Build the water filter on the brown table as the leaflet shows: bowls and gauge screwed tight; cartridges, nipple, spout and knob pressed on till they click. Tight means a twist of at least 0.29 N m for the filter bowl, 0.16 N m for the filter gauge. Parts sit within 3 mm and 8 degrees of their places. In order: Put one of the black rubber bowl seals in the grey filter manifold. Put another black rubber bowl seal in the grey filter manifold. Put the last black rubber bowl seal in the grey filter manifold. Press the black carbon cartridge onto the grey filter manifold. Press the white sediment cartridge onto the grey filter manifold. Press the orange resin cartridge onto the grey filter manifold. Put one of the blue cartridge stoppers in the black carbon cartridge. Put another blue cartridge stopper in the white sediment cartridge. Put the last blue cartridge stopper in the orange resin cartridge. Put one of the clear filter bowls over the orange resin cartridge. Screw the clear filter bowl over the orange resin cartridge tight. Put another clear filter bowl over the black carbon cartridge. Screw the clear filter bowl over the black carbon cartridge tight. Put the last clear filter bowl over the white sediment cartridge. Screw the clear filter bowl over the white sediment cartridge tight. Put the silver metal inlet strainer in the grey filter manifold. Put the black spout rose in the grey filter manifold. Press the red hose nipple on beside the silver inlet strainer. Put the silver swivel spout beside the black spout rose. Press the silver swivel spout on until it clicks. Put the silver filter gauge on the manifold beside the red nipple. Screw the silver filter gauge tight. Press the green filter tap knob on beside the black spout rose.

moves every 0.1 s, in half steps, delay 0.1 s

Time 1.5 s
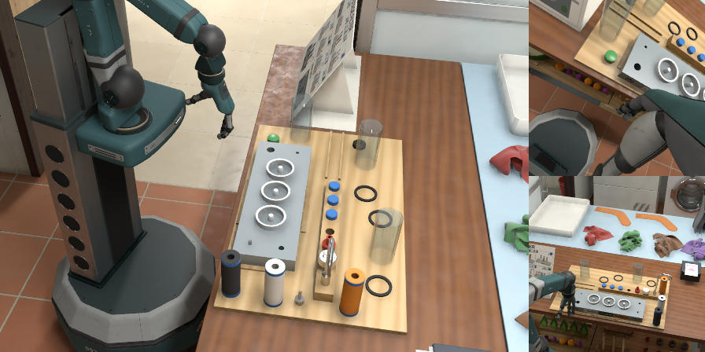C542 R467748579448582524575557466096t515488623i521606624m504606625e396658607

hold
R500498500
R500490500e500492500
R500482500e500480500
R500472500e500470500
R500464500e500462500
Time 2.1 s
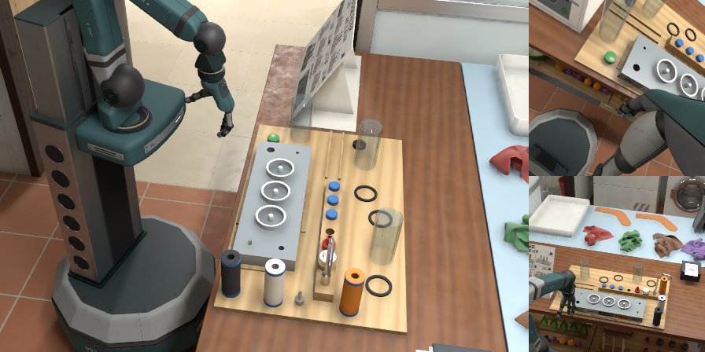C542 R467746579448582524575557466096t515488623i521606624m504606625e396656607

R500456500e500458500
R500450500e497456501
R500446500e496458502
R500450500e497458501
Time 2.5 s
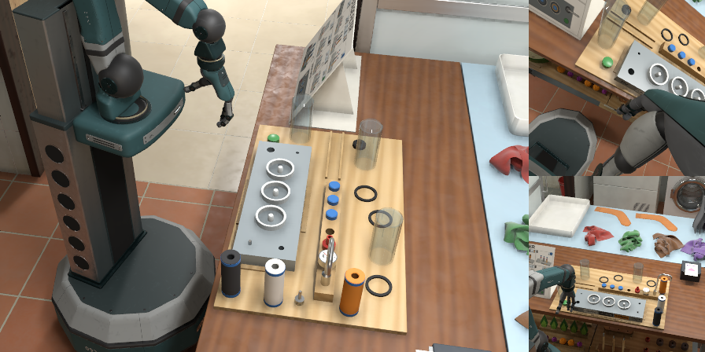C542 R467737579448582524575557466096t515488623i521606624m504606625e395648607

R500456500e500458500
R500458500e500458500
R500460500e503458499
R500460500e500458500
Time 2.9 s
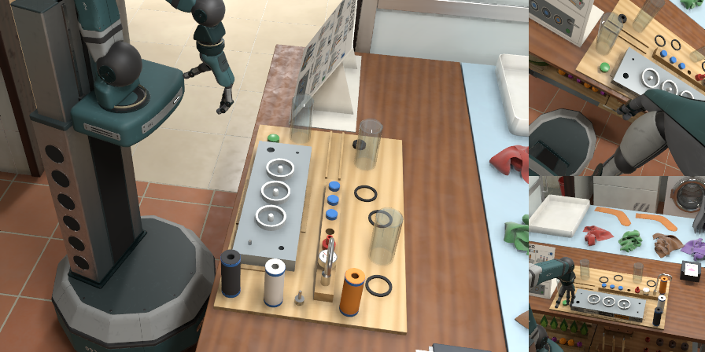C542 R467727579448582524575557466096t515488623i521606624m504606625e395639608

R500460500e500458500
R500456500e500458500
R500458500e500456500
R500456500e500456500
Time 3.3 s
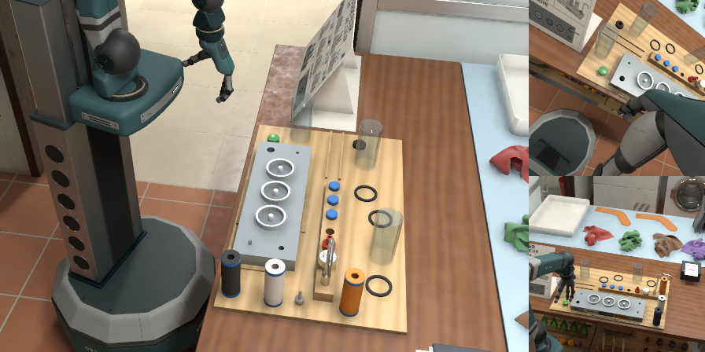C542 R467719579448582524575557466096t515488623i521606624m504606625e395630608

R500458500e500456500
R501456498e500456500
R498458499e500458500
R500456500e500458500
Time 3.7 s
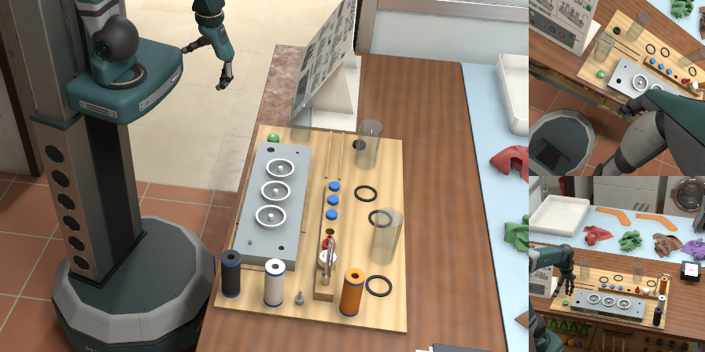C542 R467710579448582524575557466096t515488623i521606624m504606625e395621608

R500460500e500458500
R500460500e501458498
R500458500e500458500
R500458500e500458500
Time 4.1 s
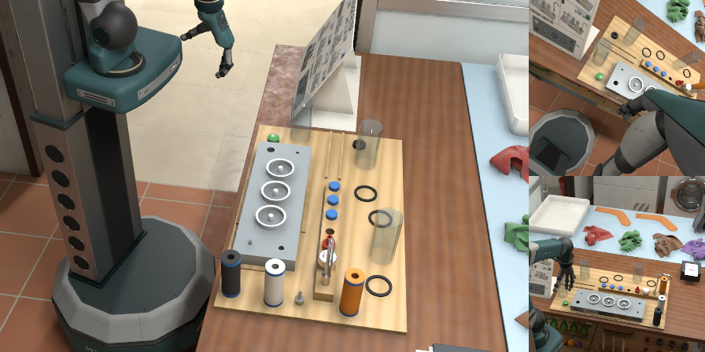C542 R467701579448582524575557466096t515488623i521606624m504606625e395612608

R500460500e500458500
R500460500e500458500
R500458500e500458500
R500458500e500458500
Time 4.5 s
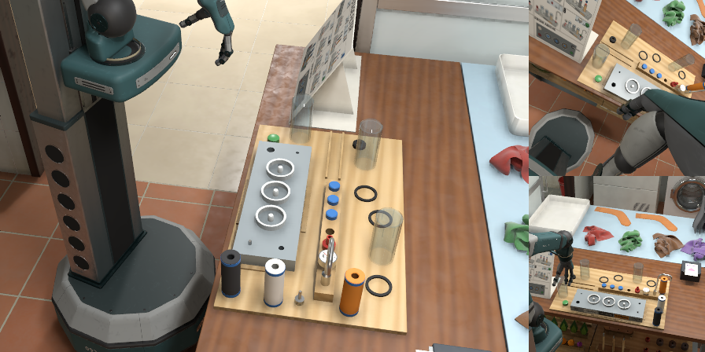C542 R467692579448582524575557466096t515488623i521606624m504606625e395603608

R500458500e500458500
R500462500e503458499
R500468500e505456499
R501478498e505466499
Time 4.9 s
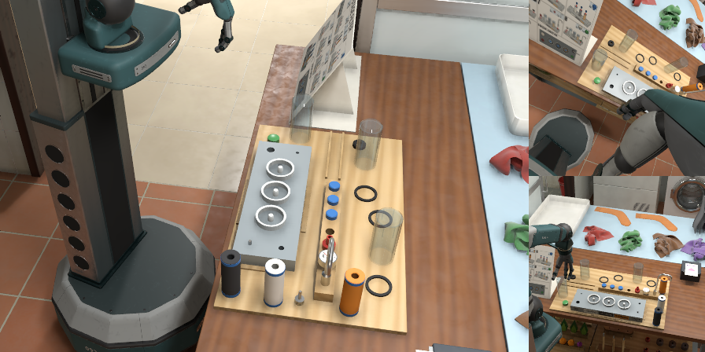C542 R467684579448582524575557466096t515488623i521606624m504606625e395595607

R501488498e503482499
hold
hold
hold
B500500496
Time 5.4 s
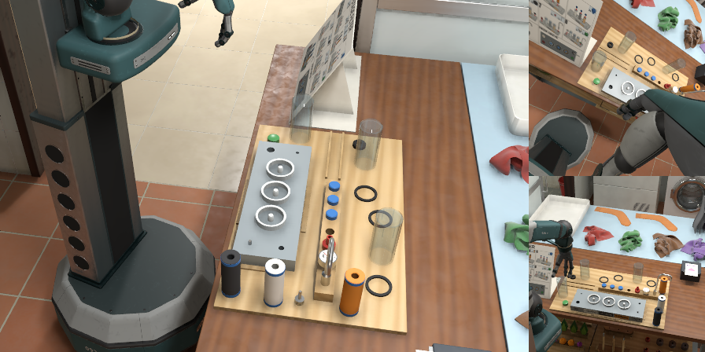C542 R467681579448582524575557466096t515488623i521606624m504606625e396590607

B500500488
B500500479
B500500469
B500500460
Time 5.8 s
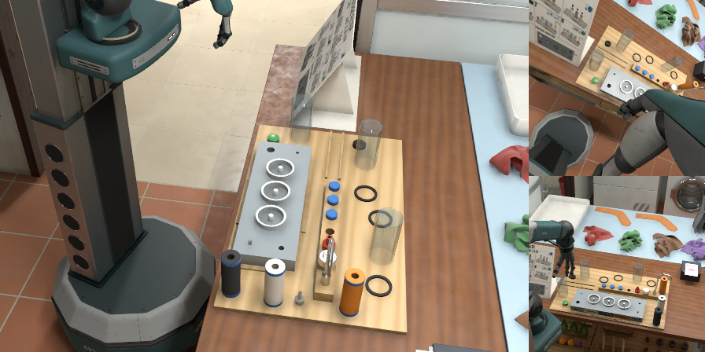C542 R466681577449582525574557464096t515488623i521606624m504606625e396590607

R498498499 B500500452
B500500445
B500500438
B500500431
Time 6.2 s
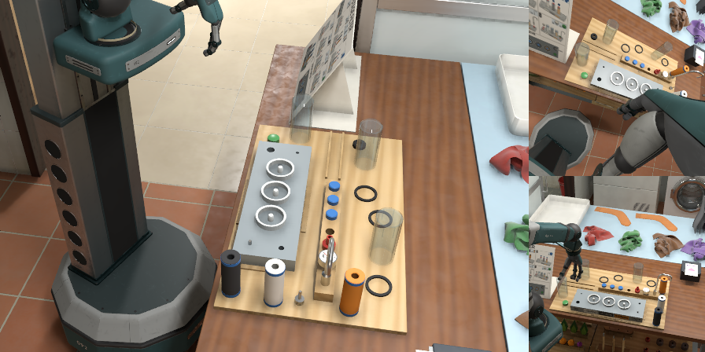C542 R462681568452582532568557454096t515488623i521606624m504606625e396590608

B500500426
B500500422
R498500499 B500500419
B500500416
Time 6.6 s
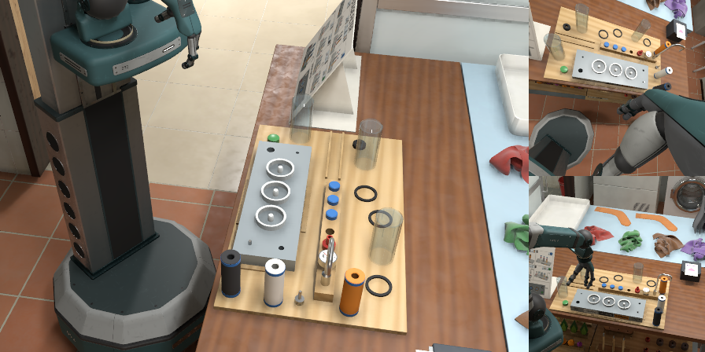C542 R452681555460582541557557441096t515488623i521606624m504606625e396590608

B500500415
B500500414
B500500415
B500500417
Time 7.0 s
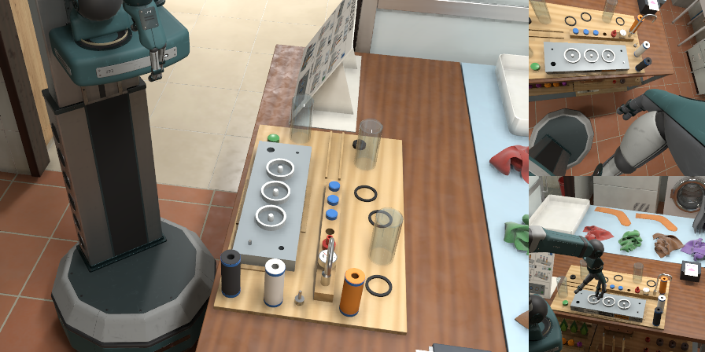C542 R436681542473582551539557428096t515488623i521606624m504606625e397590608

B500500420
B500500424
B500500429
B500500435
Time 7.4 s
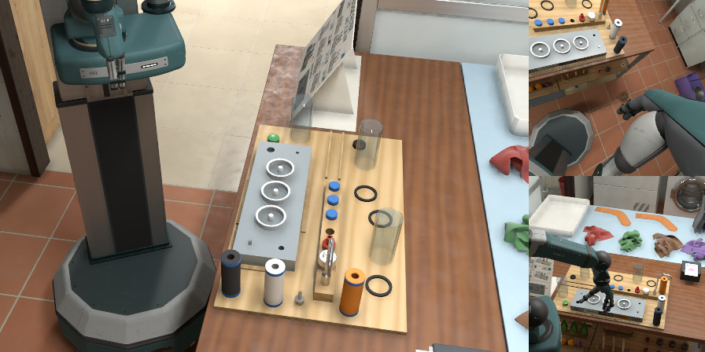C542 R422681536484582555523557421096t515488623i521606624m504606625e397590608

B500500441
B500500449
B500500457
R503500499 B500500465
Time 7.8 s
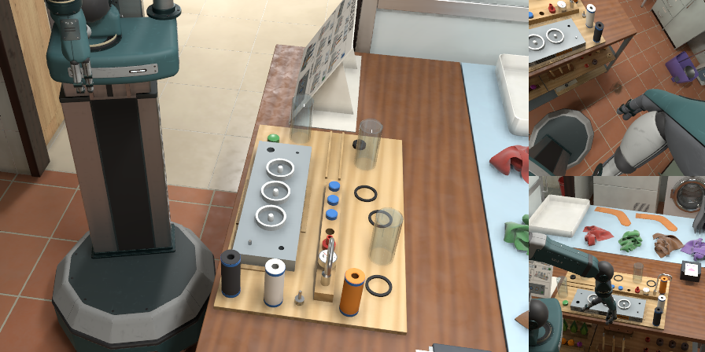C542 R409681533494582557509557419096t515488623i521606624m504606625e397590609

B500500474
B500500483
hold
B508500498
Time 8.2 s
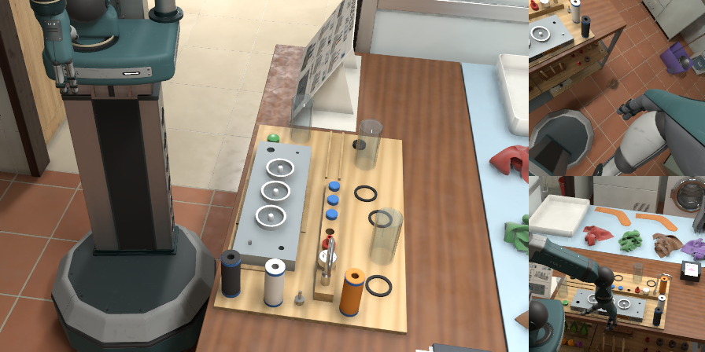C542 R404681532498582557503557418096t515488623i521606624m504606625e398590608

B522500500
B538500500
B550500501
B555500501
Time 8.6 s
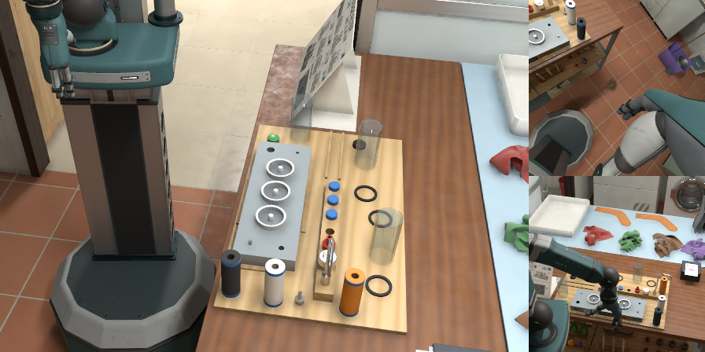C542 R404681524498582557502557418096t515488623i521606624m504606625e398590600

B553500500
B544500500
B531500500
hold
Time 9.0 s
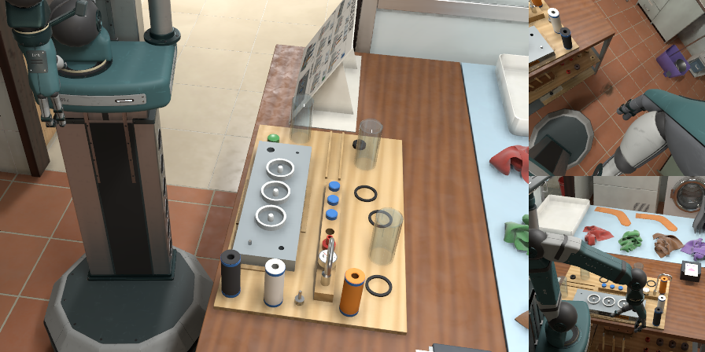C542 R404681500498582558502558418096t515488623i521606624m504606625e398590576

B503500505
B499500513
B500500523
B500500532
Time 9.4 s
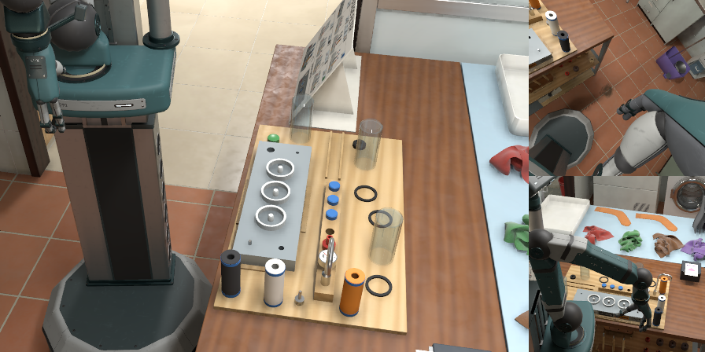C542 R405681499498582557504557418096t515488623i521606624m504606625e398590575

B500500541
B499500549
R501500503 B499500556
R502500501 B500500563
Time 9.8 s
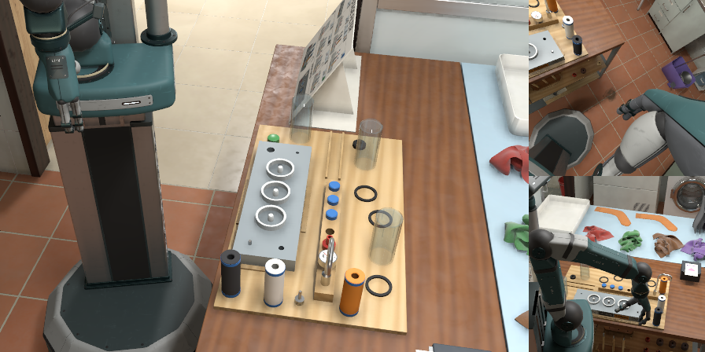C542 R415681501490582557514557419096t515488623i521606624m504606625e398590575

B501500569
B500500575
B500500579
B500500582
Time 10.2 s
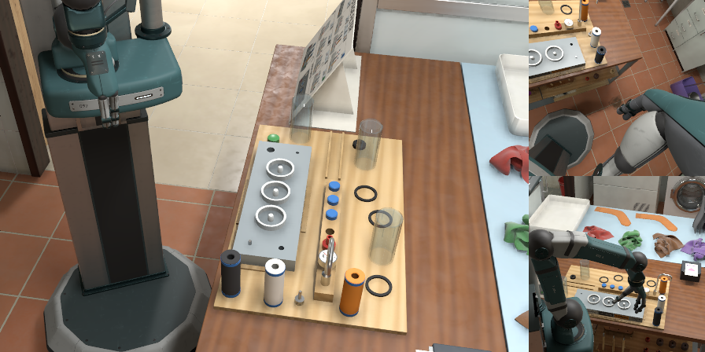C542 R428681504480582554528557423096t515488623i521606624m504606625e398590575

B500500584
R501500498 B500500585
B500500585
B500500584
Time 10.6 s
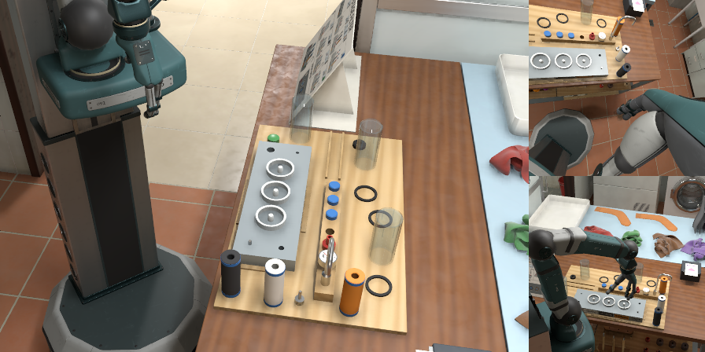C542 R444681514468582548546557432096t515488623i521606624m504606625e397590575

B500500582
B500500579
B500500574
B500500569
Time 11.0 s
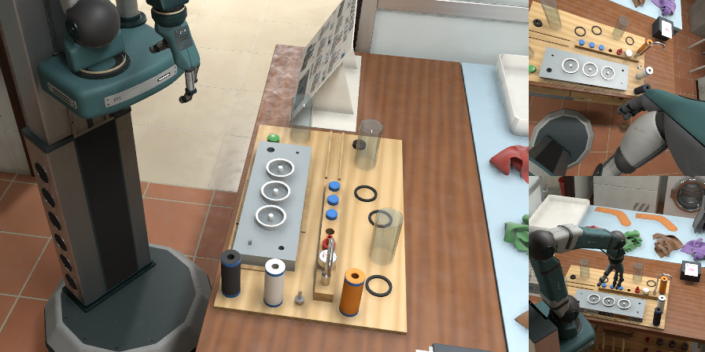C542 R457681526457582539561557445096t515488623i521606624m504606625e397590575

B500500563
B500500556
B500500548
B500500539
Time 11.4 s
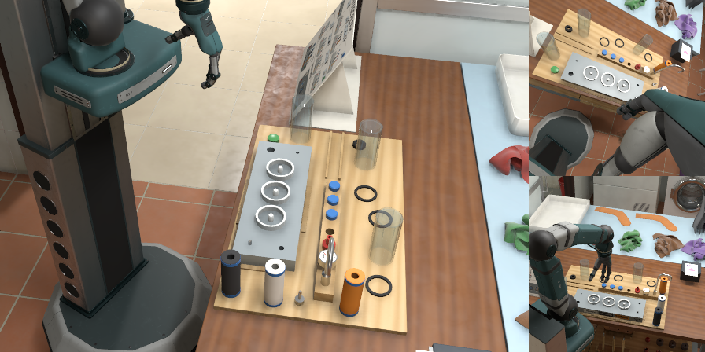C542 R465681539451582529571557458096t515488623i521606624m504606625e397590574

B500500531
R498500499 B500500521
B500500512
R499500497
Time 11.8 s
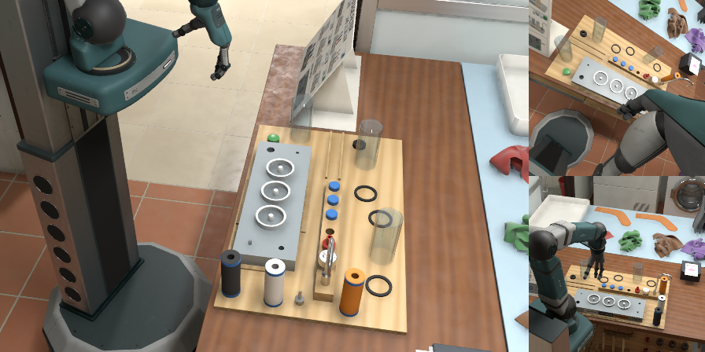C542 R467681544448582525574557464096t515488623i521606624m504606625e397590574

hold
hold
hold
Rm500499500
Ri498500500m500488501
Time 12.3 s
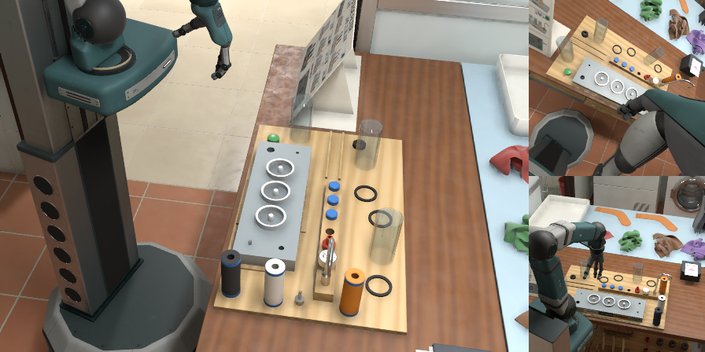C542 R468681544448582525574557465096t515488623i521606624m504606625e397590574

Ri496500500m500457488
Ri495500500m501442464
Rm502456455
Ri498500500m502480465
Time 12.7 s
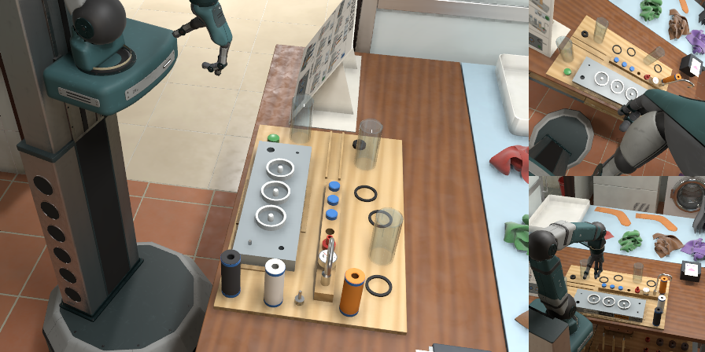C542 R468681544448582525574557465082t515488623i518606624m504564613e397590574

hold
Rm500498493
Rm500499495
R507506495498500496500t500510501i499490501
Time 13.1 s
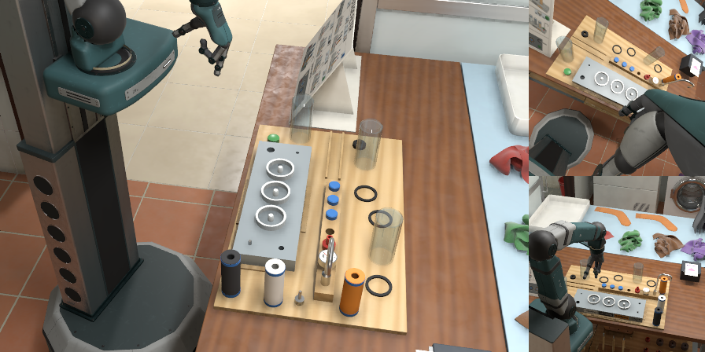C542 R468681544448582525574557465072t515488623i516605624m506544578e397590574

R523520481494502490500t500512501i499489501
R540536468491506483500t500513501i500487500
R553548457488506477500t500510497i500487491
R562556450485506470500t500511490i500486485
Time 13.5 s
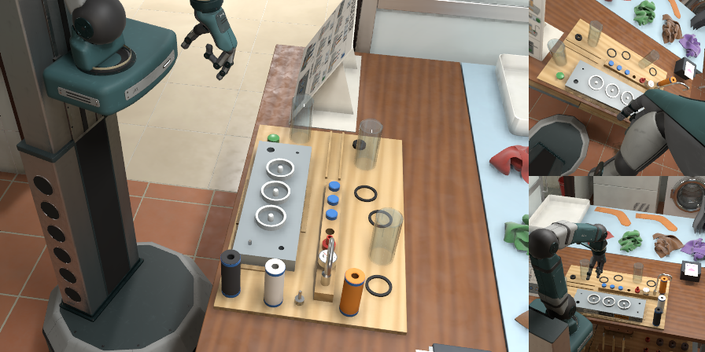C542 R472685541454586523577551462054t515499624i515593625m506543574e400589573

R564558447483506469500t501513483i501489484
R564560447483506469500i501491490
R562560446483506469500t501511491i502490497
R562560446482504468500t500511496i501489499
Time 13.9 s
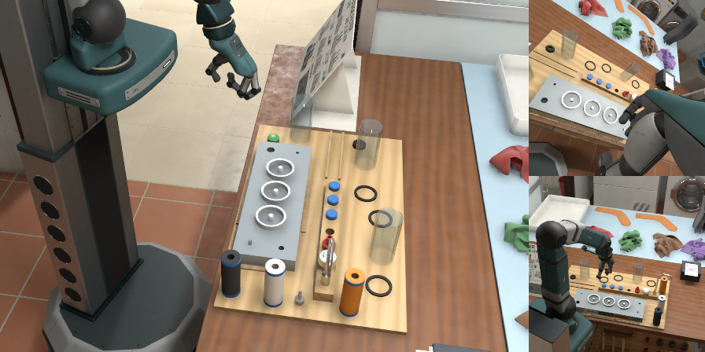C542 R486697530473595515583531454031t517514610i516577608m506543574e411588568

R561558448482504468500t501510499i501495500
R555554453484504472500i500499500
R547544460485502478500t500501499i501496498m500500499
R532530473489502484500t499496500i500497500m500501500
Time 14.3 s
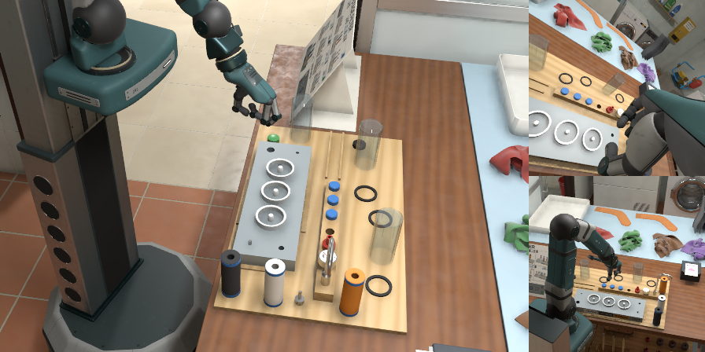C542 R499709520493600505586509449015t517525607i517568608m506543574e425590559

R515514486t500501500m500500501
R502504497498500496500t501503500m500500501
R500500500t501504500
Rt500506498i501494497m500500498
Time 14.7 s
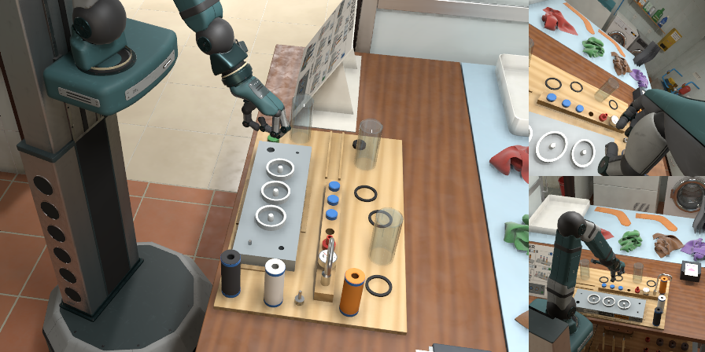C542 R504713516500600500586500448014t517526607i517566608m506543575e431591556

Rt500501500i500500499m500500499
R502502501i500501500m500500501
R519514507500496500500m500500501
R544530512500492500500
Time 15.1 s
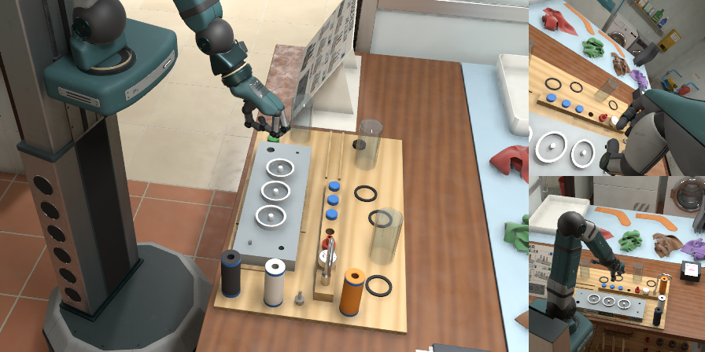C542 R504713516500600500586500449010t517529606i518564607m506543574e431591556

R566546518500488500500
R582556523500486500500
R586560527500486500500
R588562528501486498500
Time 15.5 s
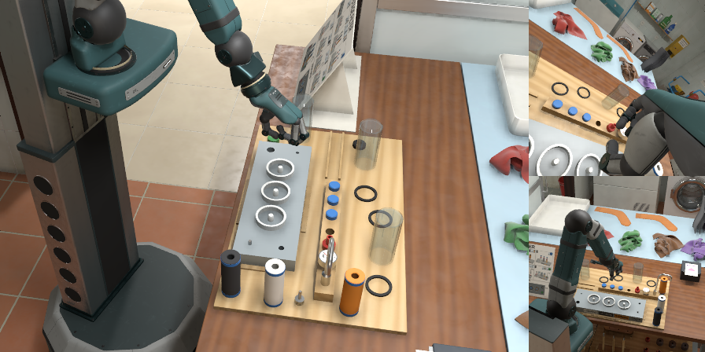C542 R516722519500600500590500455011t518528606i518565607m506543574e444596551

R588562528501486498500
R588562528501486498500
R589562529499488497500
R589562529499488497500
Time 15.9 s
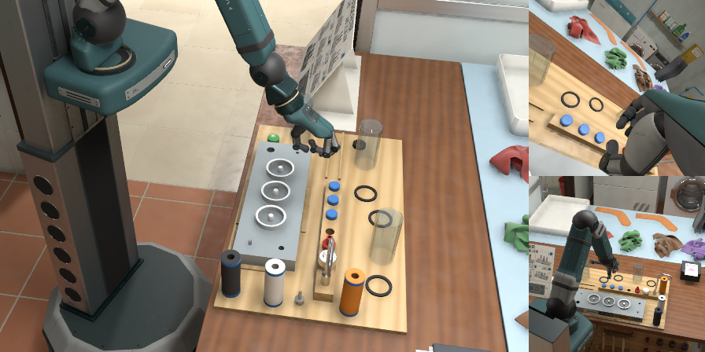C542 R534735524499600500593501464011t518528606i518565607m506543574e462607548

R588562528501490498500
R588560528501490498500
R588560528501490498500
R588562528499490497500
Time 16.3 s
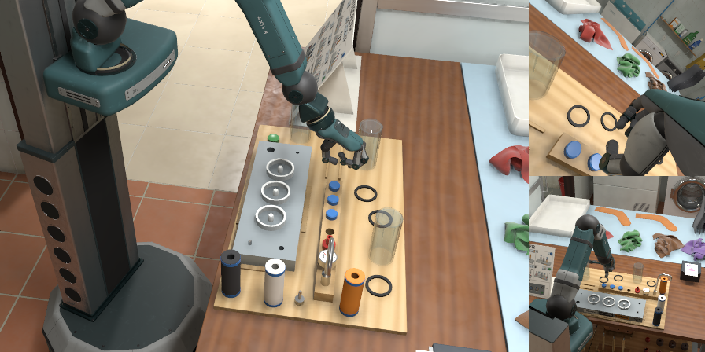C542 R552748530499600500596501472011t518528606i518565607m506543574e477622548

R584564526499492497500
R579564523501492498500
R561560519
R541552513499496497500
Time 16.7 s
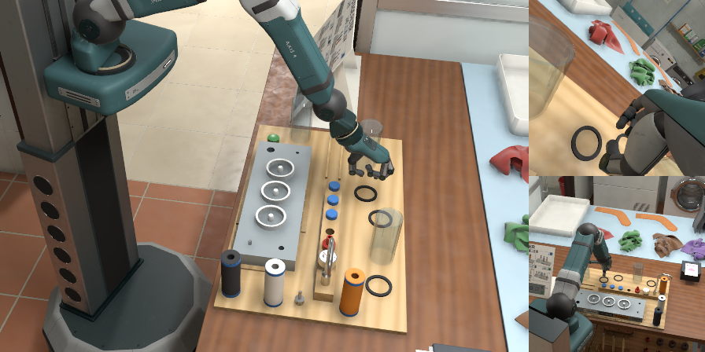C542 R570761535499600500597501478011t518528606i518565607m506543574e488639550

R522532506499498497500
R508512502
hold
hold
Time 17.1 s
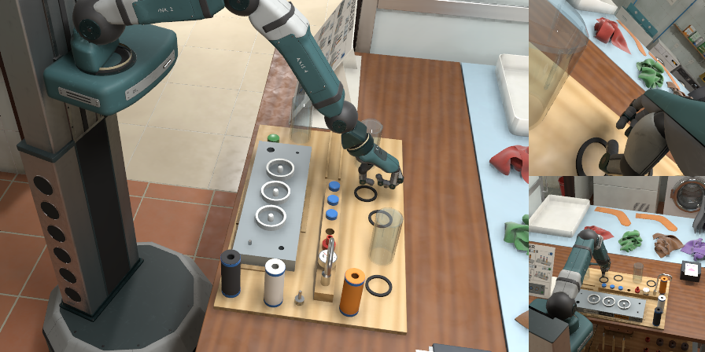C542 R576769537500600500598500479011t518528606i518565607m506543574e492648550

R499512497
R500522496
R500526496
R500522496
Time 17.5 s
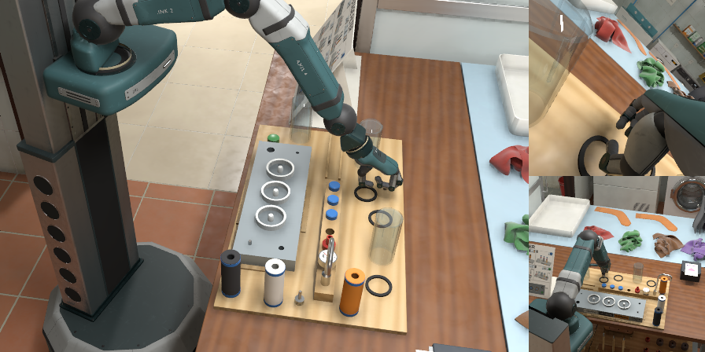C542 R576771536500600500598500479011t518528606i518565607m506543574e492651550

R499514497
hold
hold
hold
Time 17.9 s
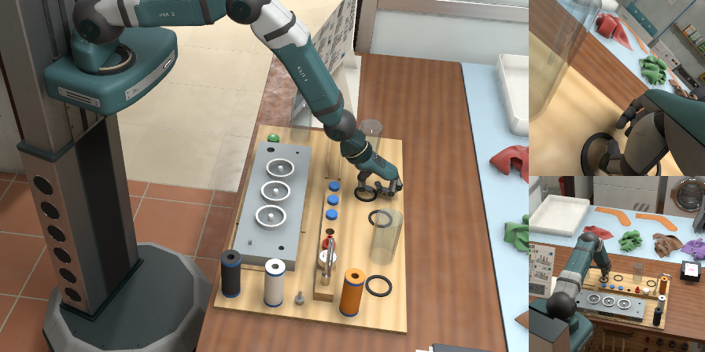C542 R576774536500600500598500479011t518528606i518565607m506543574e493652550

R500502500
R500506500
R500508500
R500510500
R500508500
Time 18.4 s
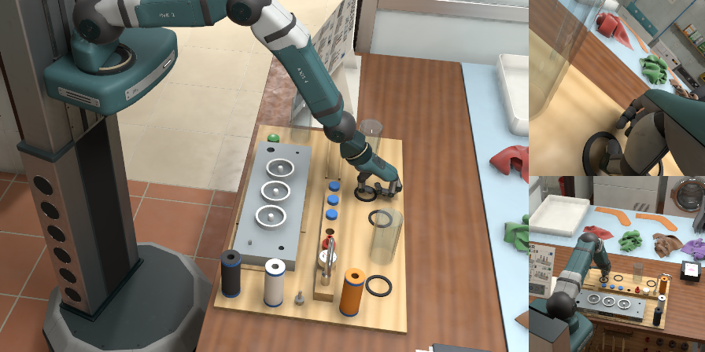C542 R576775536500600500598500479011t518528606i518565607m506543574e493653550

R500508500
R500506500
R498506499
R498508499
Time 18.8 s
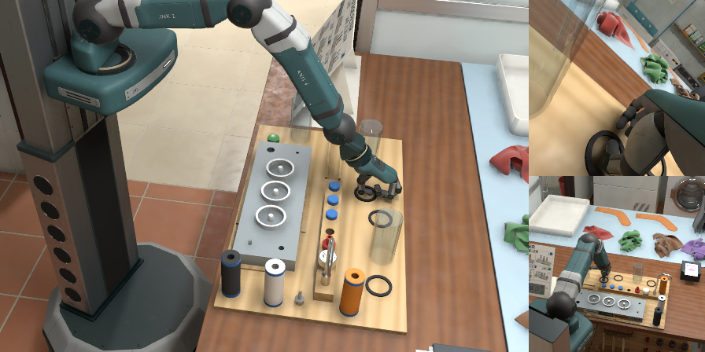C542 R576776536500600500598500479011t517528606i518565607m506543574e493655550

R500512500i500500501
R500500500
hold
hold
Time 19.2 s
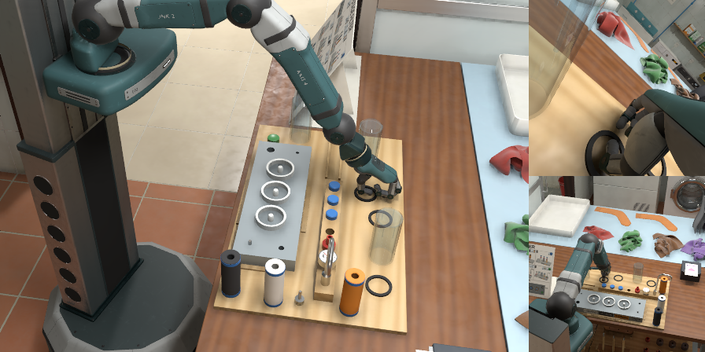C542 R576776536500600500598500479011t518528606i518565608m506543574e493655550

Ri499501501
hold
Ri499501501
Rt500504500i500497501
R498502499t500505500i500495500
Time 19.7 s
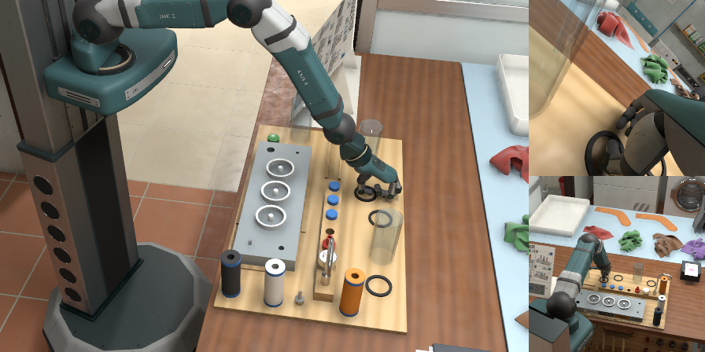C542 R576776536500600500598500479011t518528606i517565608m506543574e493654550

Ri501495500
Rt500503500i501495500
Ri501495500
Rt500502500i500495500
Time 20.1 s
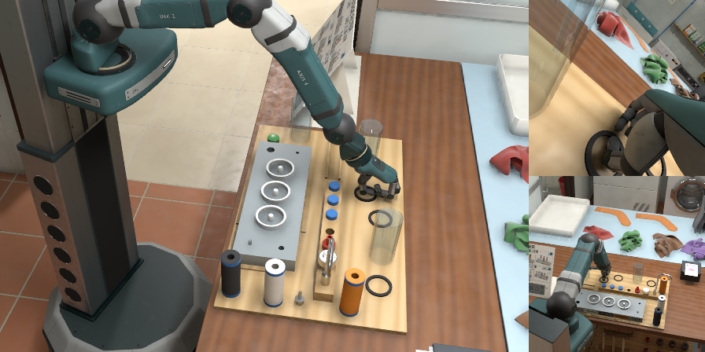C542 R576776536500600500598500479004t518533606i518560608m506543574e493654550

Rt500497500i500495500
Ri500495500
Ri501495500
Ri501495500
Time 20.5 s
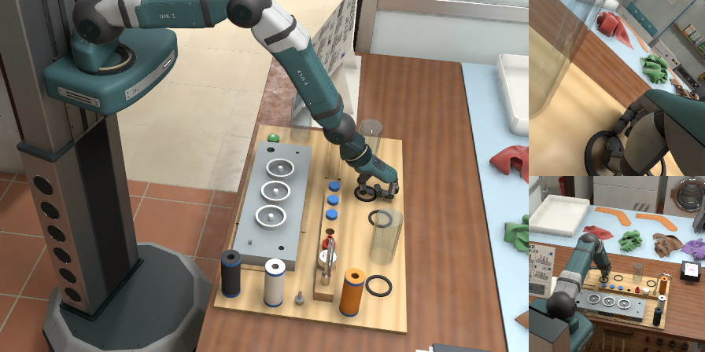C542 R576776536500600500598500479003t518531606i519556608m506543574e493654549

Rt500502499i500499499
Rt500505498i500498498m500500498
Rt500506498i500497498m500500497
R500500500m500500497
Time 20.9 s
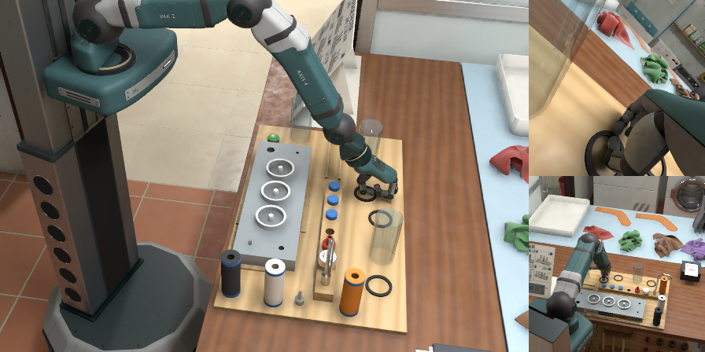C542 R576776536500600500598500479000t518534605i519553607m506543573e493654550

Rm500500497
Rt501503499i501496499m500500497
R500502500m500500497
Rt501504499m500500497
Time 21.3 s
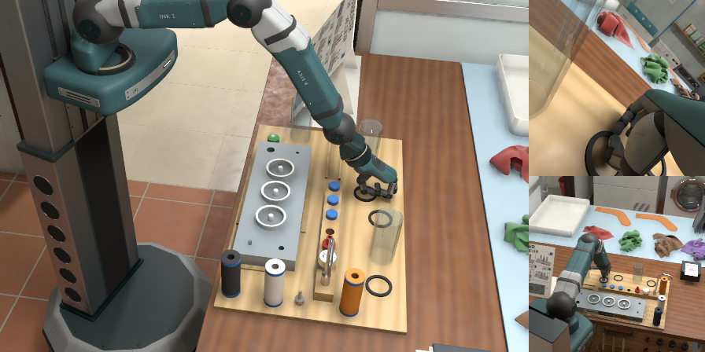C542 R576776536500600500598500479000t518535606i519552607m506543569e493654550

Rm500500497
Rm500500497
hold
Rt500504498m500501497
hold
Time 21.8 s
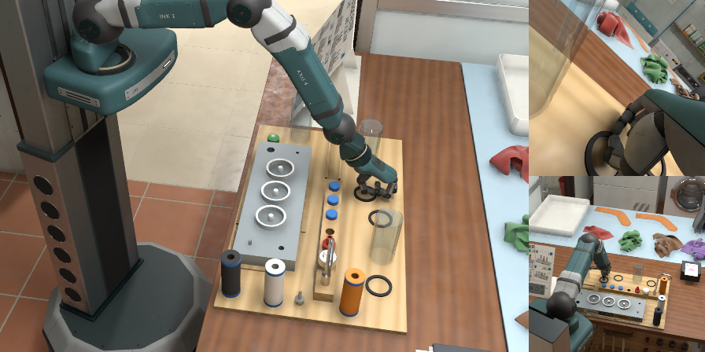C542 R576776536500600500598500479000t518535606i520552607m506543565e493654550

hold
R500498500
R500490500
R500482500
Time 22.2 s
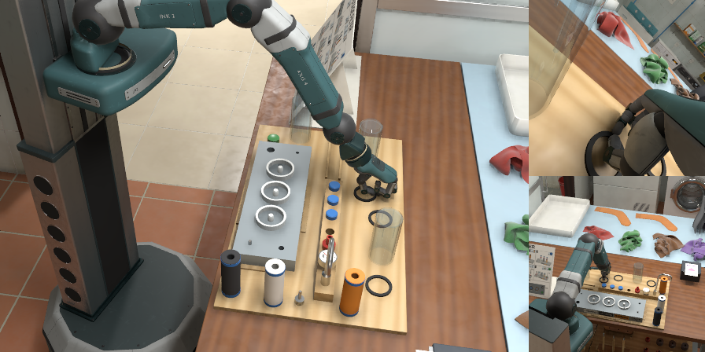C542 R576776536500600500598500479000t518535606i520552608m506544563e493654550

R500476500
R498470499
R493462500
R475452504
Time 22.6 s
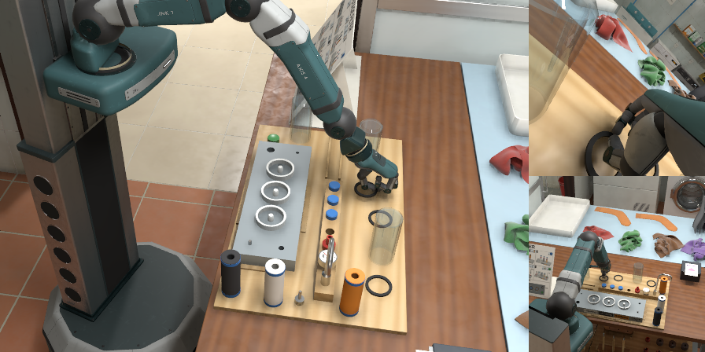C542 R576771536500600500598500479000t518535606i520552608m506544563e492650550

R455446506499500497500
R431454511499500495500
R413470514499502495500
R402486517500502496500
